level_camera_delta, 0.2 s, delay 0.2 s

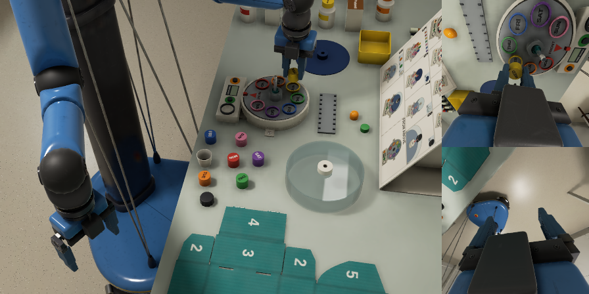R -297 969 624, 0 100 0, -66 0 -75, 94. L 133 1024 1159, 0 100 0, -95 0 31, 28. Base. Camera 1113, -4 75 66, 100 5 0

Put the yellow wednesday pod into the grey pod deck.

R500500500 L500511499500500500495 B500500500
